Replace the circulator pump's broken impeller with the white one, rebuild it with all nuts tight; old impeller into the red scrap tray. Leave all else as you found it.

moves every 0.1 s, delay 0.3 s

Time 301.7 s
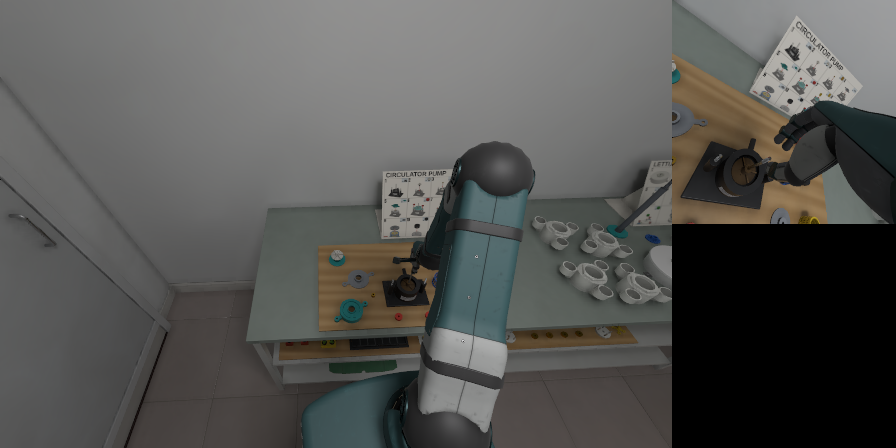C547 R567697388500600500527500596028t515525624i524568625m506568625e555561330

R500504500
R500512500
R500521500
R500527500
R500530500
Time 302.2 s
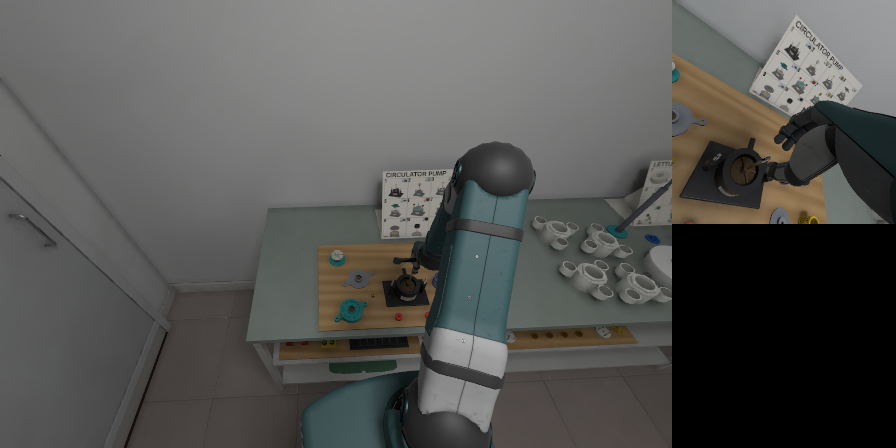C547 R567698387500600500527500596028t515525624i524568625m506568625e555562331

R500531500
R500531500
R500529500
R500524500
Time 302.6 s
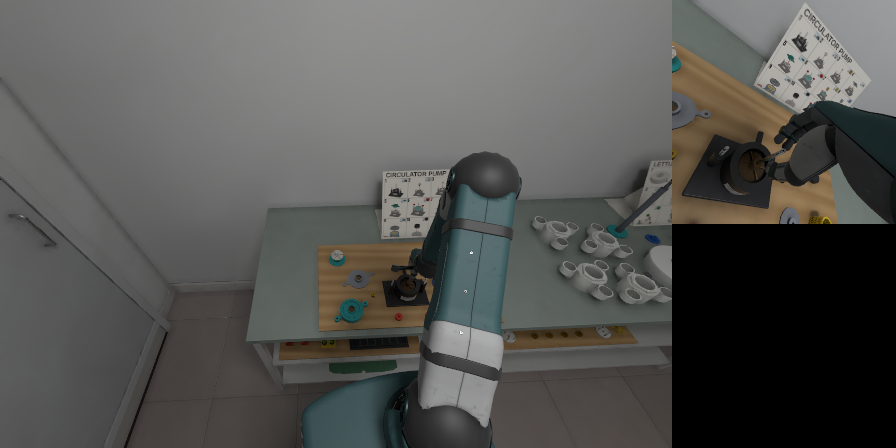C547 R567708387500600500527500596028t515525624i524568625m506568625e557570337

R500517500
R500509500
hold
R500501499
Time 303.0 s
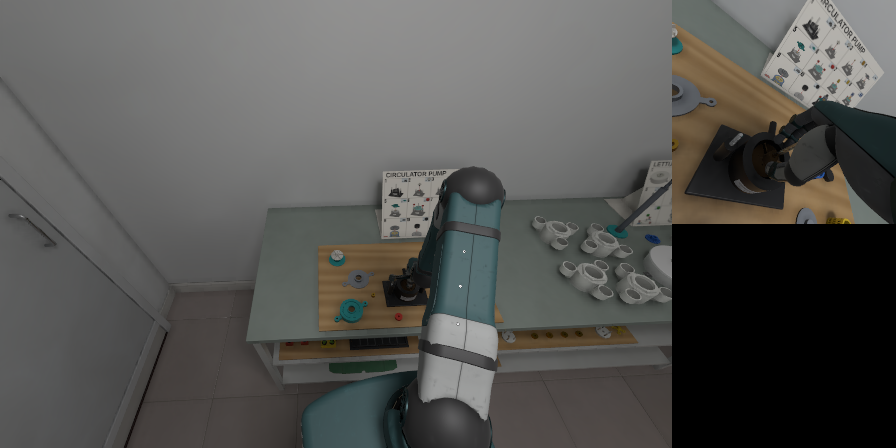C547 R567720387500600499527501596028t515525624i524568625m506568625e558581343

hold
hold
Rt500503500i500495500m500495500
hold
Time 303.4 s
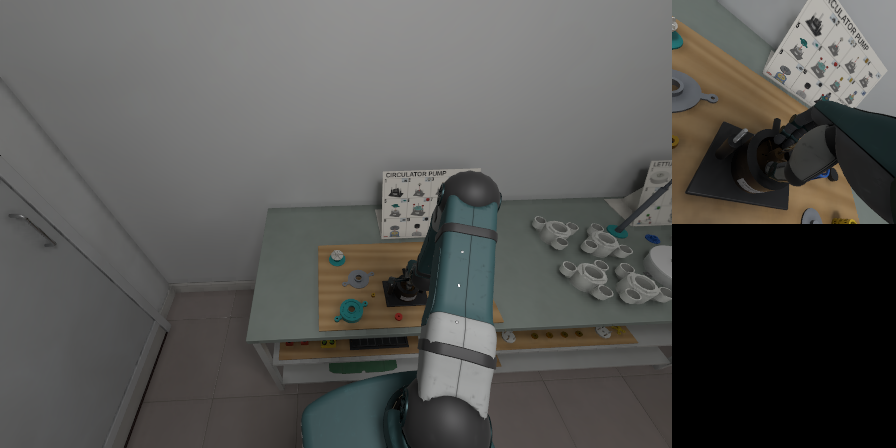C547 R567723388500600500527500596028t515525624i524568625m506568625e559583344

Rt500503500i500495500
Rt500503501i500494500m500495500
Rt500503500i500495500m500495500
Rt500504500i500494500m500495500
